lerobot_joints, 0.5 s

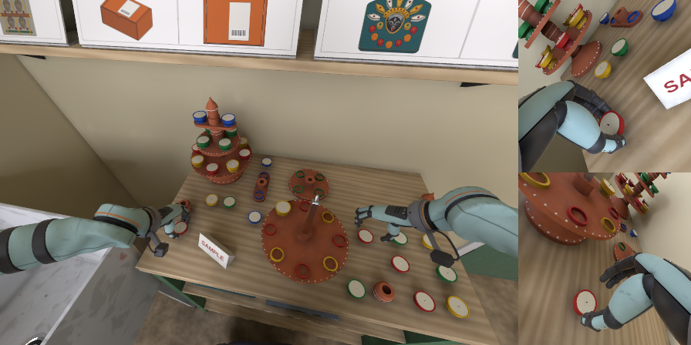R joints 26 79 -25 124 93 -58 10, 437 -258 817, 0 0 -100, 64 77 0, 49, tips 12 8 104, 18 70 105, 3 70 105. L joints 41 79 -51 132 52 -66 79, 439 242 783, 0 0 -100, -97 26 0, 34, tips 13 -15 105, 17 -61 106, 3 -62 105. Torso joints 176. Base. Camera 191 5 1290, 67 5 -74, 6 -100 -1
{"right_j1.pos": 26.2, "right_j2.pos": 78.5, "right_j3.pos": -24.7, "right_j4.pos": 123.8, "right_j5.pos": 93.2, "right_j6.pos": -58.4, "right_j7.pos": 9.8, "right_grip.pos": 61, "right_thumb_x.pos": 12.4, "right_thumb_y.pos": 8.3, "right_thumb_z.pos": 104.4, "right_index_x.pos": 17.7, "right_index_y.pos": 69.7, "right_index_z.pos": 105.4, "right_middle_x.pos": 3.1, "right_middle_y.pos": 69.8, "right_middle_z.pos": 105.4, "left_j1.pos": 40.8, "left_j2.pos": 79.1, "left_j3.pos": -51.4, "left_j4.pos": 132.4, "left_j5.pos": 52.1, "left_j6.pos": -65.8, "left_j7.pos": 79.4, "left_grip.pos": 43, "left_thumb_x.pos": 12.9, "left_thumb_y.pos": -14.9, "left_thumb_z.pos": 104.7, "left_index_x.pos": 17.4, "left_index_y.pos": -61.5, "left_index_z.pos": 105.5, "left_middle_x.pos": 3.2, "left_middle_y.pos": -62.2, "left_middle_z.pos": 105.3, "t1.pos": 175.6, "forward.pos": 0.0, "left.pos": 0.0, "turn_left.pos": 0.0}

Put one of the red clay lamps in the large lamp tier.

{"right_j1.pos": 26.2, "right_j2.pos": 78.5, "right_j3.pos": -24.6, "right_j4.pos": 123.8, "right_j5.pos": 93.2, "right_j6.pos": -58.4, "right_j7.pos": 9.7, "right_grip.pos": 61, "right_thumb_x.pos": 12.2, "right_thumb_y.pos": 8.4, "right_thumb_z.pos": 104.4, "right_index_x.pos": 17.7, "right_index_y.pos": 69.8, "right_index_z.pos": 105.4, "right_middle_x.pos": 3.1, "right_middle_y.pos": 69.8, "right_middle_z.pos": 105.4, "left_j1.pos": 45.2, "left_j2.pos": 79.1, "left_j3.pos": -50.2, "left_j4.pos": 136.1, "left_j5.pos": 58.5, "left_j6.pos": -73.5, "left_j7.pos": 84.2, "left_grip.pos": 21, "left_thumb_x.pos": 13.6, "left_thumb_y.pos": -26.1, "left_thumb_z.pos": 102.3, "left_index_x.pos": 17.3, "left_index_y.pos": -54.8, "left_index_z.pos": 103.7, "left_middle_x.pos": 3.2, "left_middle_y.pos": -58.2, "left_middle_z.pos": 104.3, "t1.pos": 175.7, "forward.pos": 0.1, "left.pos": 0.1, "turn_left.pos": 0.0}
